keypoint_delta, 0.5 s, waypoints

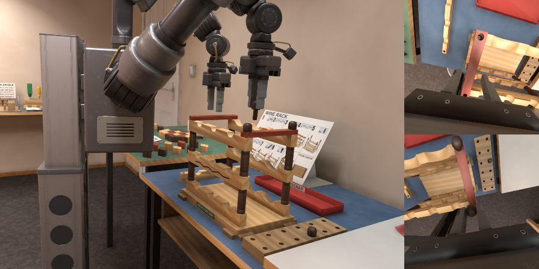R 144 75 860, -1 100 1, 49 1 -87, 23. L 50 121 1147, 0 100 0, 50 0 -87, 44. Base. Camera 439, 1 19 98, 100 -5 0

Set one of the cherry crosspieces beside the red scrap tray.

R554642422514500478492499517 L500500501501500499501500499
